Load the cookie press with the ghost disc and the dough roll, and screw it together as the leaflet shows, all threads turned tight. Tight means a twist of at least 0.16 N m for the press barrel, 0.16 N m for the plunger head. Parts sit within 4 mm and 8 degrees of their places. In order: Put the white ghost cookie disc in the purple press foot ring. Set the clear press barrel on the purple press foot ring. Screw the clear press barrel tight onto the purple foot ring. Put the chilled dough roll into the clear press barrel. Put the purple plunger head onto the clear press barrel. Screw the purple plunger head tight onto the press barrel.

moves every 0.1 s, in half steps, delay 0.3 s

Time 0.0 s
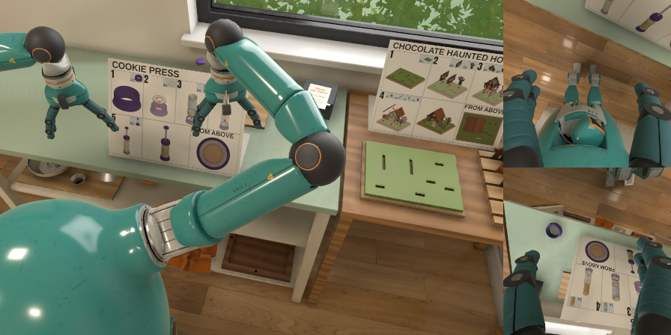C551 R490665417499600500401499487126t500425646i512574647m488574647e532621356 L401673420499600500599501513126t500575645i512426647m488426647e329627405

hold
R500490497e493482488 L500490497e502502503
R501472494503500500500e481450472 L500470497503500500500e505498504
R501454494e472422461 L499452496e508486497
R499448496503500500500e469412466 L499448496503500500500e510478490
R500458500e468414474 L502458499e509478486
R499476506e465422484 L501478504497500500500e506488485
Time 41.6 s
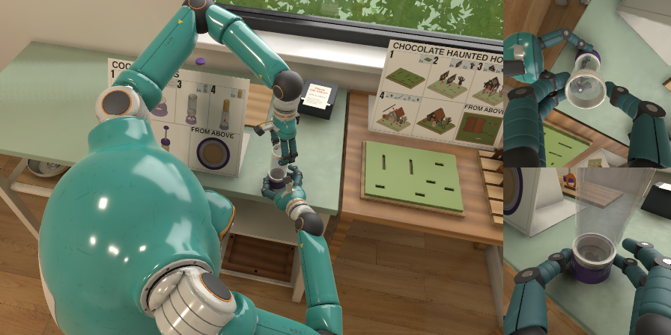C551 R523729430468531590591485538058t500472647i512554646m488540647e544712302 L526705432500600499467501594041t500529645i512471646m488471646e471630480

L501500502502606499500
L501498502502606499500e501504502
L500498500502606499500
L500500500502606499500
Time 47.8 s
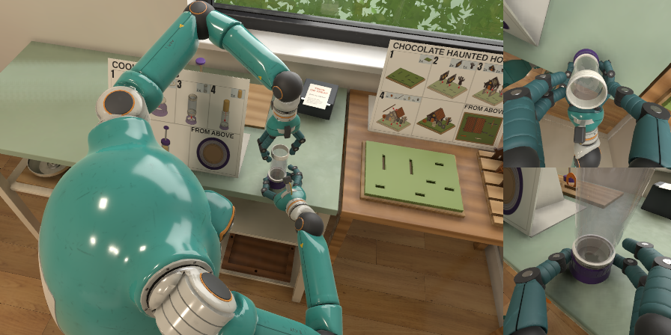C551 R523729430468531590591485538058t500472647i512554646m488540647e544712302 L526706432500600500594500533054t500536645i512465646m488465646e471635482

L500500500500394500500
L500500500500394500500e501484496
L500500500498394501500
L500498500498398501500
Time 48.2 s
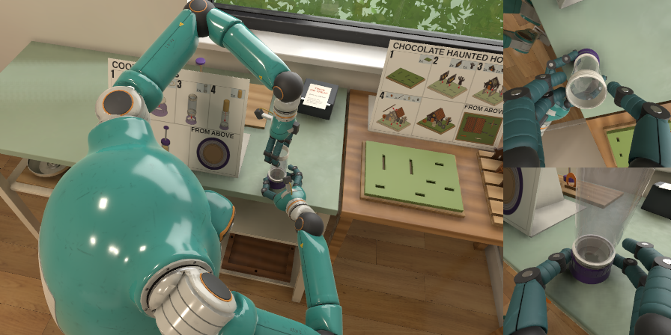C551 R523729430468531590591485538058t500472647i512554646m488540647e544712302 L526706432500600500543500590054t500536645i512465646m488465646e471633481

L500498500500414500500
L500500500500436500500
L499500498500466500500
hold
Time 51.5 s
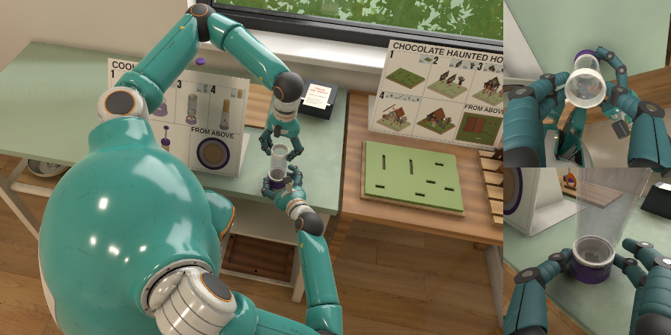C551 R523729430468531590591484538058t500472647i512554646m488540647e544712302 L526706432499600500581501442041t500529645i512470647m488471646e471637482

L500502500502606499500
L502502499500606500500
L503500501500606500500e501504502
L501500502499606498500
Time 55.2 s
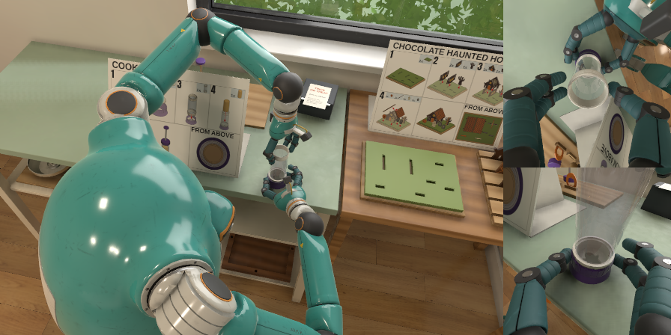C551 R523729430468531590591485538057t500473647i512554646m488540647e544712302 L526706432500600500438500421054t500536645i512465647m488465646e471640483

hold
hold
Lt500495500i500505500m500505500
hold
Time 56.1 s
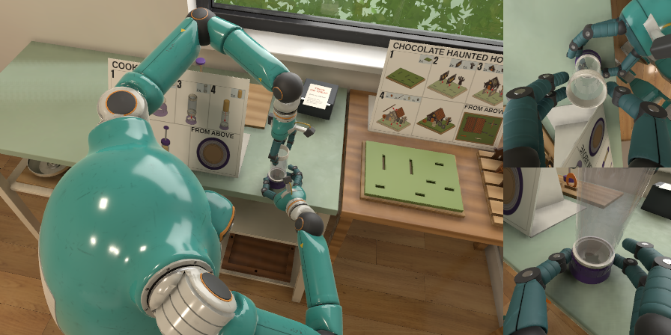C551 R523729430468531590591485538057t500473647i512554646m488540647e544712302 L526706432500600500456500410046t500532645i512469647m488469646e471640483

L500500500500504500500t500494499i500503499m500503499
L500500500500516500500t500483496i500510497m500510497
L500500500500534500500t500474492i500517494m500518495
L500500500500556500500t500474491i500520493m500520494
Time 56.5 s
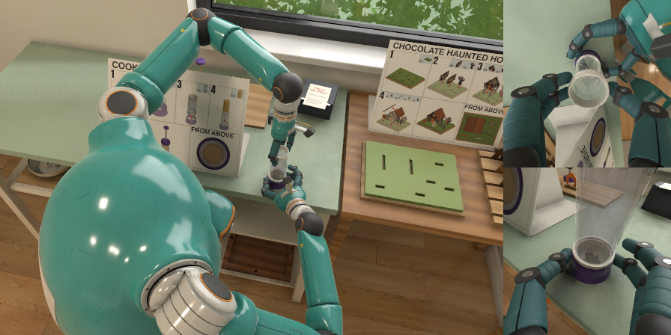C551 R523729430468531589591485538057t500473647i512554646m488540647e544712302 L526706432500600500455500411044t500534646i512473647m488472647e471640483

L500500500500574500500t500474491i500521493m500521494e500500500
L500500500500580500500
L500500500500582500500
L500502500502584499500
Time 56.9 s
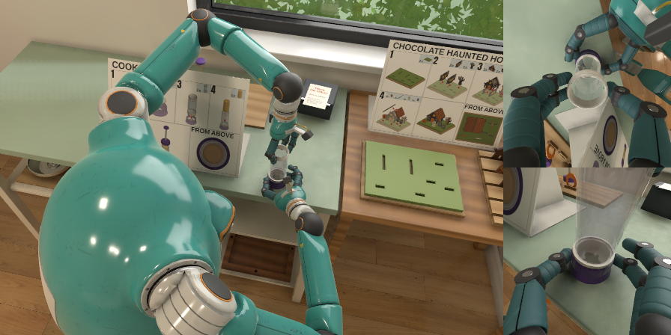C551 R523729430468531590591485538057t500473647i512554646m488540647e544712302 L526706432500600500434500425041t500531645i512473647m488473646e471641483

L500502500502580499500
L500502500500562500500e500500500
L500504500500542500500
L500502500500522500500
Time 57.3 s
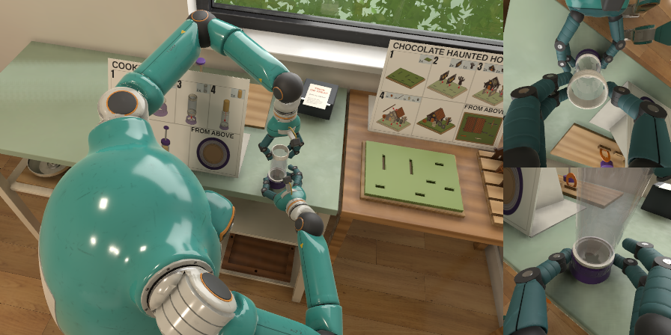C551 R523729430468531590591485538057t500473647i512554646m488540647e544712302 L526707432500600500403500475040t500531645i512474646m488473646e471642483

hold
hold
Lt500480494i500516495m500515496
Lt500493499i500506499m500505499
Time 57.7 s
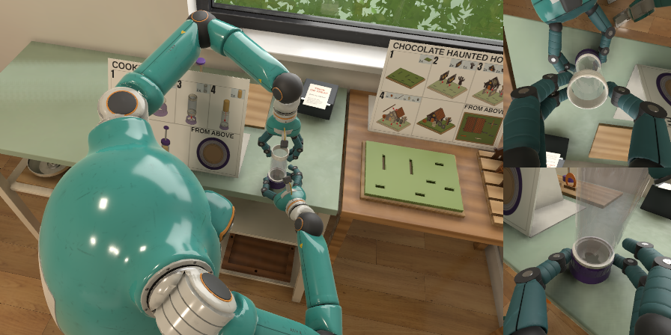C551 R523729430469531590592485537058t500472647i512554646m488540647e544712302 L526707432500600500400500508040t500531645i512473646m488473646e471642483

L500502500500502500500t500501500i500499500m500499500
Lt500502500i500498500m500498500
Lt500503500i500497500m500497500
L500498500t500503500i500496500m500496500
L498470501t500506500i500492500m500492500
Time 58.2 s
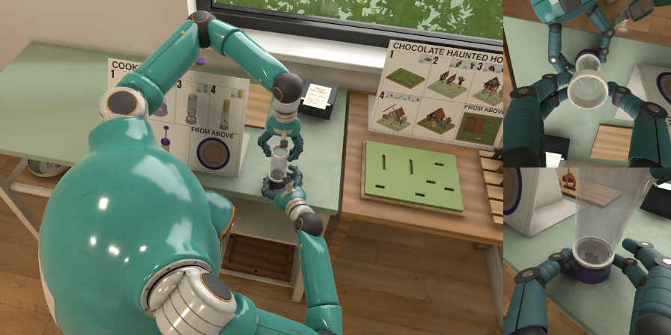C551 R523729430469531590592485537058t500472647i512554646m488540647e544712302 L526707432500600500400500509044t500533645i512472647m488472646e471642483

L499436503t500504500
L496408506500498500500t500501500i500496500
L493390511500494500500
L484380522500488500500e470442498
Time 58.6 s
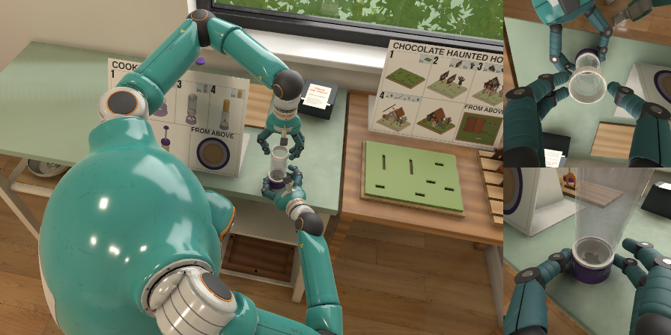C551 R523729430468531590591485538058t500472647i512554646m488540647e544712302 L526703432500600500400500509054t500538645i512466647m488467646e471641483

L474380534501482502500e460440499
L461392553501474502500
L448410572500464500500
L437436589500456500500
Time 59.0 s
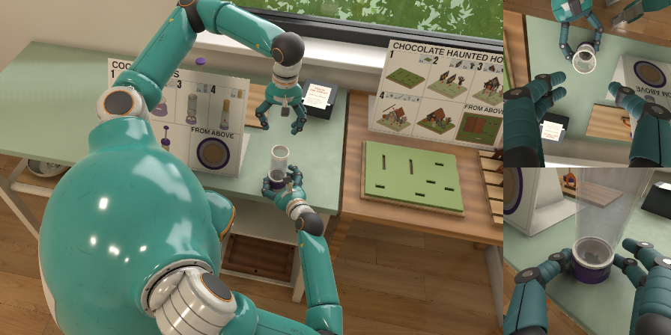C551 R523729430468531590591485538058t500472647i512554646m488540647e544712302 L524679436500600500400500503057t500538645i512464647m488464646e467631483

L428460600501450502500
L426478605501448502500
L424484606500446500500e394502506
L423490604500446500500e399504502
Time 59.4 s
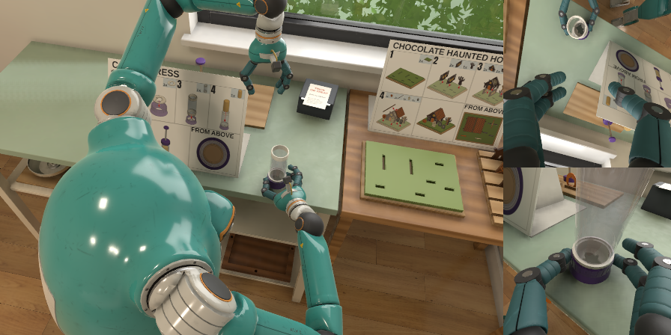C551 R523729430468531590591485538058t500472647i512554646m488540647e544711302 L512661452501600500403500475057t500538645i512464647m488463646e451623486

L422498602501446502500e406510498
L421516596501444502500e409514493
L421528592500444500500
L419544584500446500500
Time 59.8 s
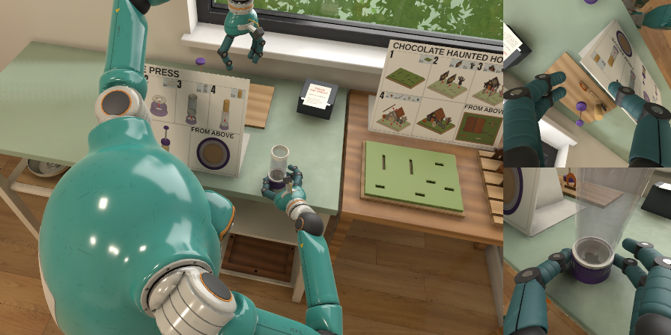C551 R523729430468531590591485538058t500472647i512554646m488540647e544712302 L496658475501600499421500439057t500538645i512464647m488463646e428624488

L418560576501446502500
L419574567501446502500
L422582562500448500500
L423588560500450500500
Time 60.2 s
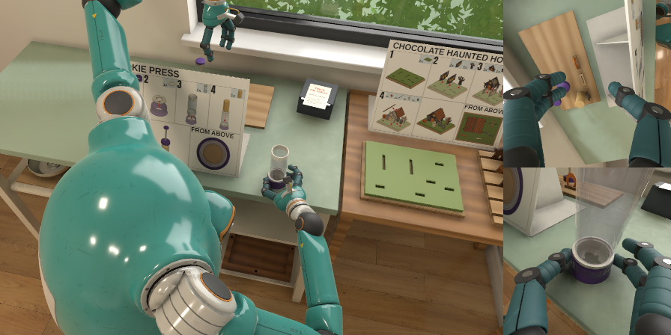C551 R523729430468531590591485538058t500472647i512554646m488540647e544712302 L478666495500600499452500412057t500538645i512464647m488463646e409628486

L424588557502450499500
L427584554502452499500e460504475
L431578551500456500500
L441568543500462500500
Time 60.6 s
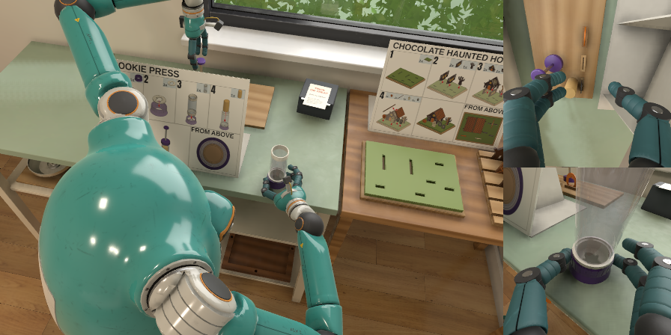C551 R523729430468531590591485538058t500472647i512554646m488540647e544712302 L461684508500600499489499401057t500538645i512464647m488463646e394629479

L449558536500466500500
L460546530502472499500
L470536523502480499500
L483520512500490500500
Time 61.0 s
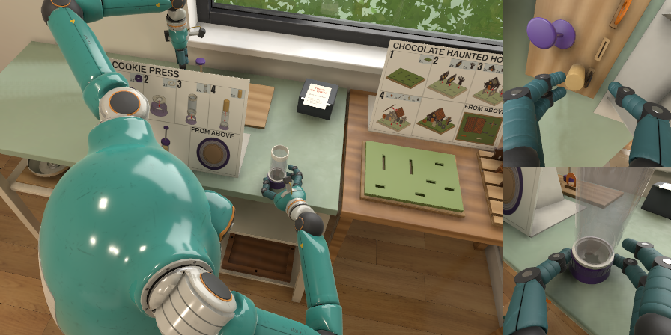C551 R523729430468531590591485538058t500472647i512554646m488540647e544712302 L447700518500600499521499402057t500538645i512464647m488463646e387629475

hold
hold
hold
hold
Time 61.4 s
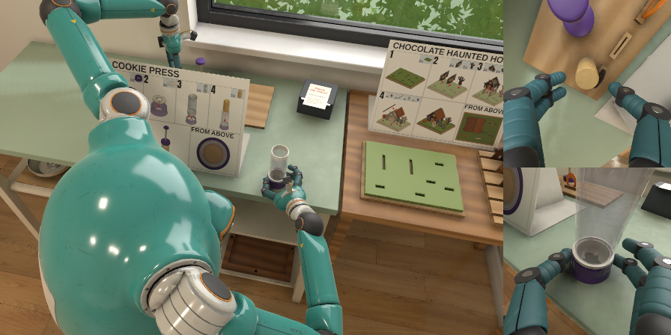C551 R523729430468531590591485538058t500472647i512554646m488540647e544712302 L441706522500600500533499406057t500538645i512464647m488463646e386629474

L497514499t500496500i500503500m500504500
L496528499t500495500i500504500
L496536499t500497500i500503500m500503500
L497534499t500494499i500505499m500504499
L497530499t500500501i500501500m500501500
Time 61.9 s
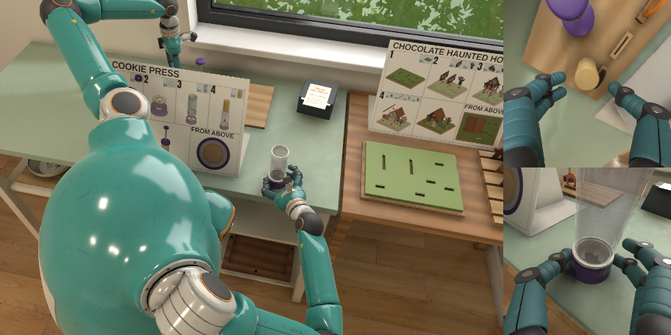C551 R523729430468531590591485538058t500472647i512554646m488540647e544712302 L441708522500600500533500405054t500536645i512465647m488465646e386629475

L500524500t500501500i500499500
L500514500m500499501
Lt500501500
hold
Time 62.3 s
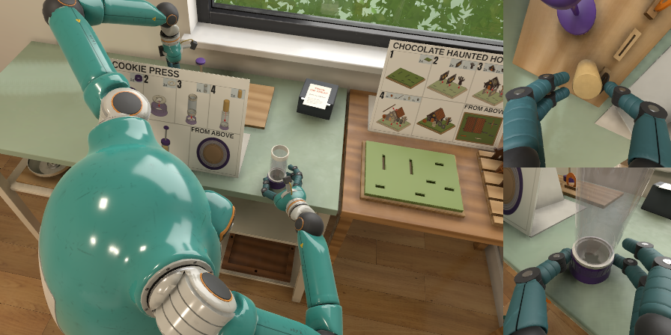C551 R523729430468531590591485538058t500472647i512554646m488540647e544712302 L440715522500600500533500405047t500532645i512469646m488468646e388629476

hold
Lt500495500i500505500m500505500
L498498501500498500500
L498498501500500500500t500495500m500505500
Lt500495500i500505500m500505500
Lt500495500i500505500m500505500
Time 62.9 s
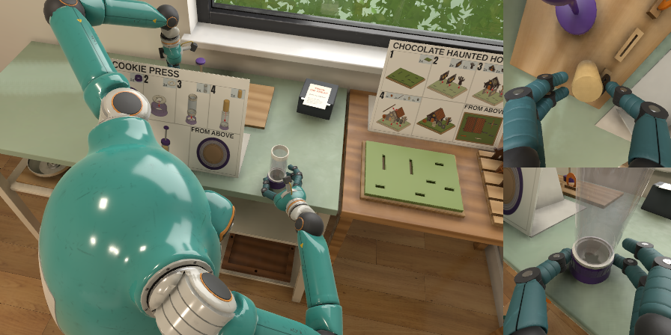C551 R523729430468531590591485538058t500472647i512554646m488540647e544712302 L440716522500600500533500405048t500533645i512468646m488468647e388629476

L500500500500498500500t500495500i500505500m500505500
L500500500500500500500t500501500i500500501m500505500
Lt500498499i500502499m500502499
Lt500494499i500504499m500503499
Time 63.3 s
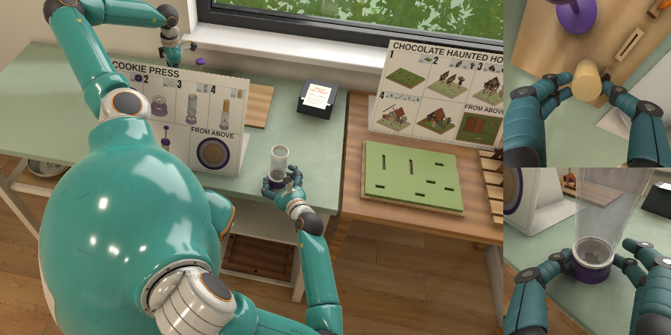C551 R523729430468531590591485538058t500472647i512554646m488540647e544712302 L440716522500600500533500405036t500527645i512473647m488474647e388629476

L499500498500498500500t500495499i500503499m500501499
hold
L500496500500500500500m500502499
L502472499e490504495
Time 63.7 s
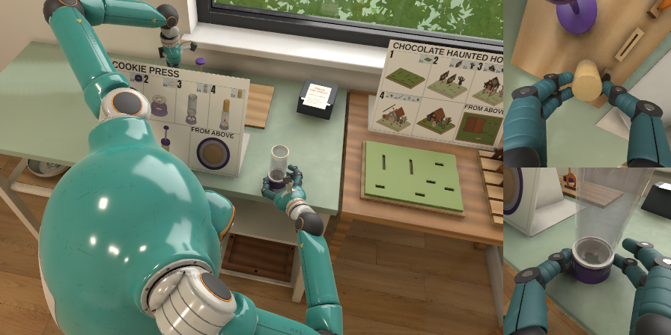C551 R523729430468531590591485538058t500472647i512554646m488540647e544712302 L440716522500600500533500405034t500527645i512475647m488476647e388629476

L508442497t500496499m500503499
L529424492500494500500
L554422484500488500500i500503499m500503500
L585432478500484500500t500496499i500504499
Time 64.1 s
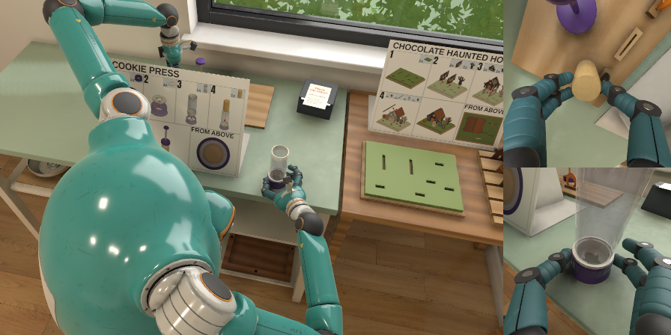C551 R523729430468531590591485538058t500472647i512554646m488540647e544712302 L440714522500600500533500406033t500526645i512475647m488475646e387629475

L607448473498480501500t500495499
L616456469498476501500m500504499
L616456467500476500500
L616456467500476500500
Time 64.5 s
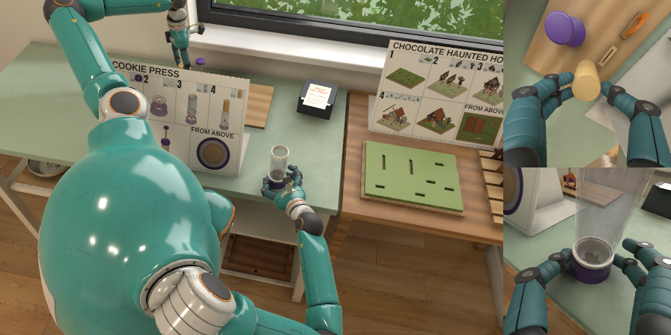C551 R523729430468531590591485538058t500472647i512554646m488540647e544711302 L451698519500600500540500408033t500525645i512475646m488476646e389629477

L616456469500476500500
L614456470500476500500
L614456468500476500500e603498518
L615458466500476500500e609492512
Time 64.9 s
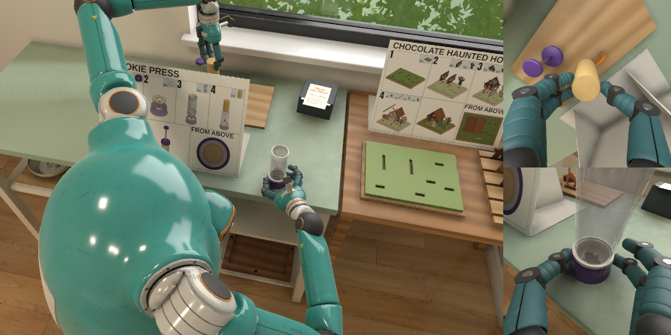C551 R523729430468531590591485538058t500472647i512554646m488540647e544711302 L476689512500600500556500417032t500525645i512475646m488476646e406630486

L614458462500476500500e610486501
L607464449500474500500
L600464435499472498500
L583478413499470498500
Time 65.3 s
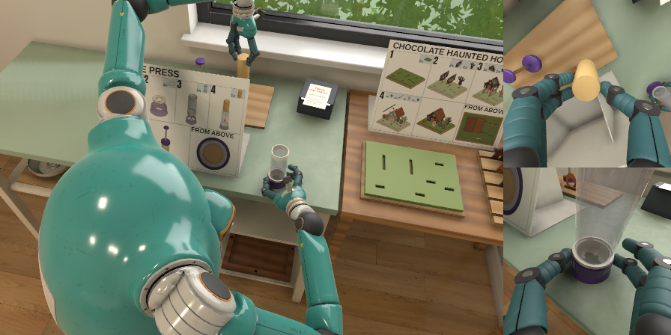C551 R523728430468531590591485538058t500472647i512554646m488540647e544711302 L501679505500600500570500428031t500524645i512475646m488476646e428630490

L560486395500470500500
L534496383500470500500
L516506377500470500500e525484487
L498514374500472500500
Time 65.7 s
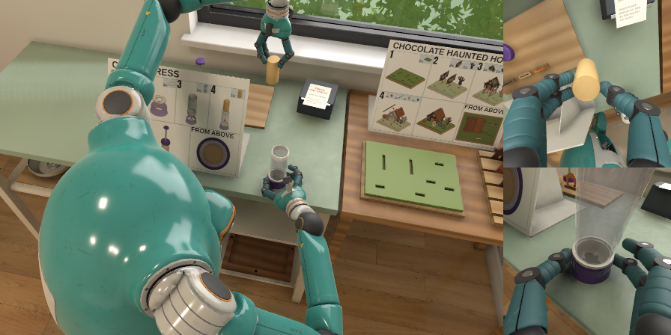C551 R523729430468531590591485538058t500472647i512554646m488540647e544711302 L523673491500600500583500444031t500524645i512475646m488477646e449628488

L488518377498474501500
L486518382497476499500
L487516393497478499500
L488514407498482501500
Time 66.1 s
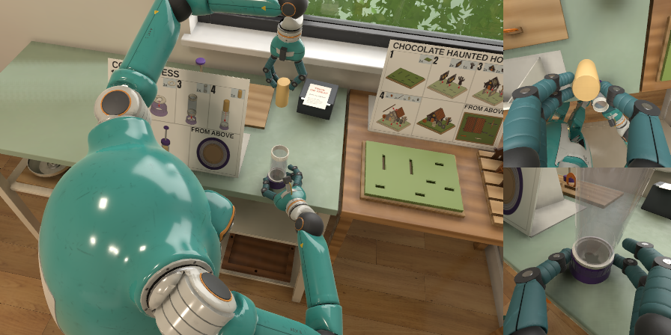C551 R523729430468531590591485538058t500472647i512554646m488540647e544711302 L527673465500600501593501463031t500524645i512476646m488477646e456625485

L490512421498484501500
L493510435498488501500
L494506451498490501500e520488485
L496502474
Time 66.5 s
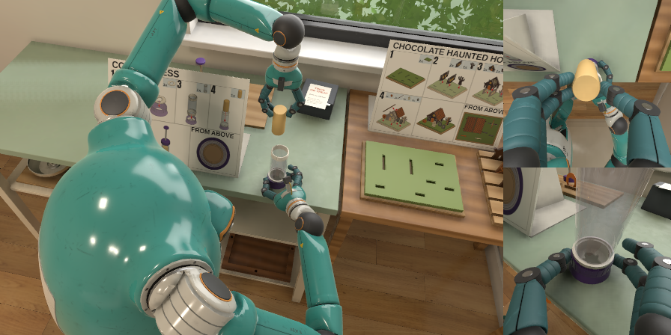C551 R523729430468531590591485538058t500472647i512554646m488540647e544711302 L524677442500600500598500478031t500524645i512476646m488477646e461623482

L497500492500498500500
L500502500
hold
hold
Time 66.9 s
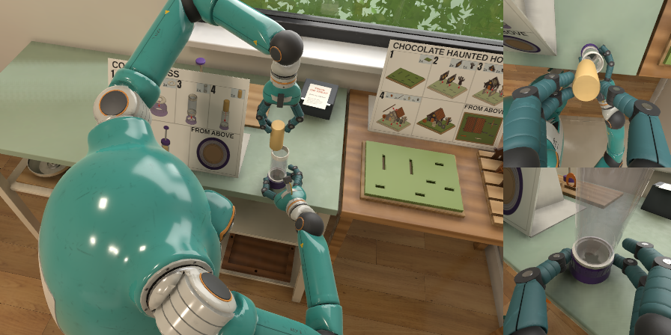C551 R523728430468531590591485538058t500472647i512554646m488540647e544711302 L523678431500600500599500486031t500524645i512476646m488477646e465621480

L509504501
L516508505
L517512507
L514514504
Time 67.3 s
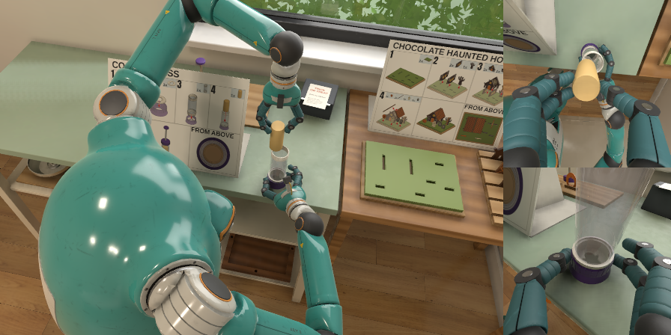C551 R523729430468531590591485538058t500472647i512554646m488540647e544711302 L523679431500600500599500486031t500524645i512476646m488477646e466622480

L507516502
L503516501
L500518500
L500522500
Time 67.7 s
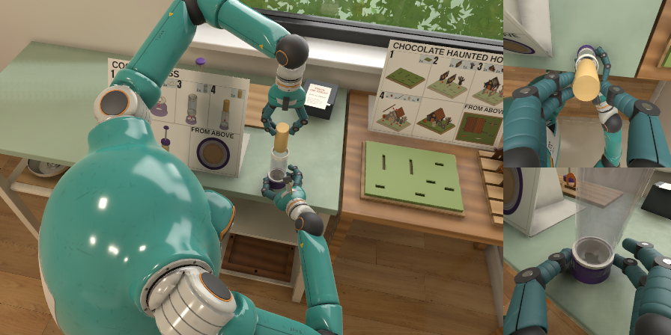C551 R523729430468531590591485538058t500472647i512554646m488540647e544711302 L526682432500600500599500486031t500524645i512476646m488477646e468623479

L500532500
L500540500
L500546500
L500548500
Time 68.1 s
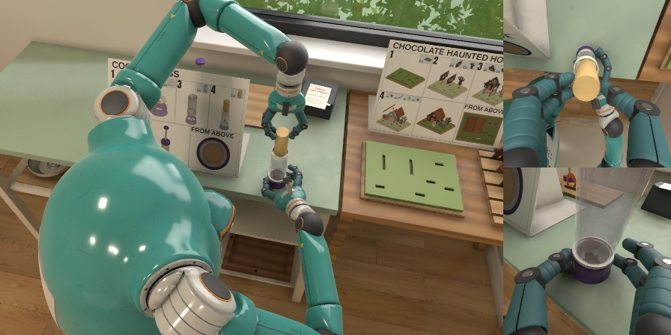C551 R523729430468531590591485538058t500472647i512554646m488540647e544711302 L527686432500600500599500486031t500524645i512476646m488477646e468625480

L500540500
L500528500
L500514500
hold
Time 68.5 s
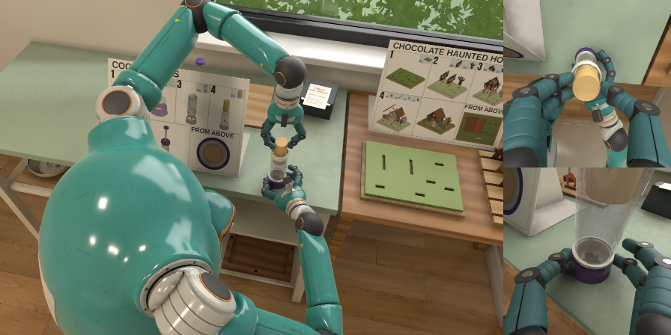C551 R523729430468531590591485538058t500472647i512554646m488540647e544711302 L526697432500600500599500486031t500524645i512476646m488477646e470629481

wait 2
L500500500t500498499i500502500m500502500
Lt500501500i500501500m500501500
Lt500502500i500498500m500498500
Lt500503500i500497500m500497500
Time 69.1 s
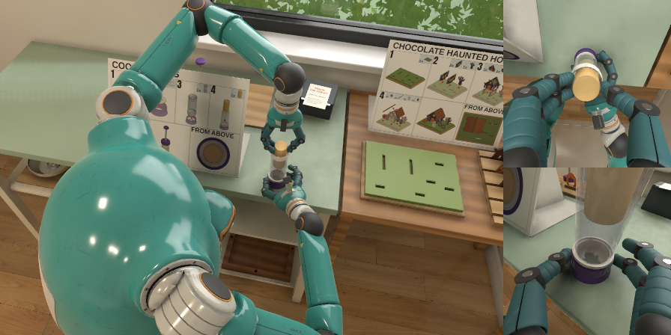C551 R523729430468531590591485538058t500472647i512554646m488540647e544711302 L527699432500600500599500486031t500524645i512476646m488477646e470631481

Lt500504500i500495500m500495500
L501498504t500507500i500494500m500493500
L501488521500496500500
L503478546500490500500
